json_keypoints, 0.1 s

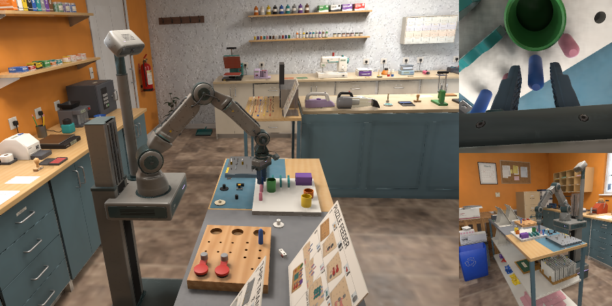R 565 159 61, -1 -1 -100, -53 -85 1, 32. Base. Camera 593 -1512 814, -10 94 -34, 99 9 -4
{"arm": {"points": [566.5, 160.0, 181.3, 579.0, 181.1, 61.0, 551.3, 137.1, 61.6]}, "base": [0.0, 0.0, 0.000]}

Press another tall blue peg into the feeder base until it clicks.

{"arm": {"points": [565.6, 160.2, 172.5, 578.5, 181.4, 52.3, 550.7, 137.5, 52.8]}}
